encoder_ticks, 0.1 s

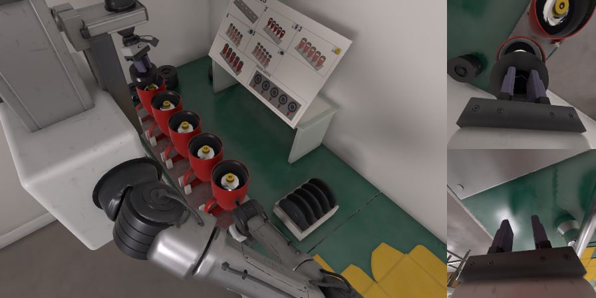R joints 58 56 -110 128 44 -68 3, 280 -240 801, 0 0 -100, 99 -15 0, 36. L joints 70 101 -82 118 101 -66 128, 336 497 1030, 12 -26 -96, -91 -42 0, 25. Torso joints 393. Base. Camera 19 -471 1691, 38 50 -78, 80 -59 0
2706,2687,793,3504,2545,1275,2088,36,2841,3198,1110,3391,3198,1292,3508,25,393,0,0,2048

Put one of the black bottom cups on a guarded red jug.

2706,2688,793,3503,2545,1275,2087,36,2840,3191,1111,3394,3193,1295,3518,0,393,0,0,2048
